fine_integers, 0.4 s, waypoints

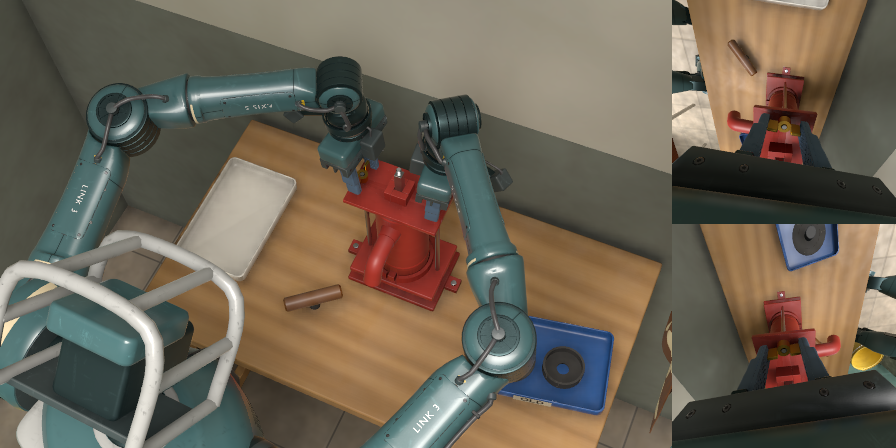R 560 -67 263, -2 9 -100, -96 -28 0, 41. L 538 53 262, 1 -10 -100, 100 6 1, 41. Base. Camera -92 -484 1532, 36 35 -86, 58 -81 -9
55957,-6727,26307,-24630,18493,1161,4085,53802,5304,26243,21002,22301,-941,4090,0,0,0

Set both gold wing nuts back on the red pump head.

55909,-6721,26025,-24625,18499,1153,5385,53805,5389,25992,21009,22301,-934,5387,9,-11,-4
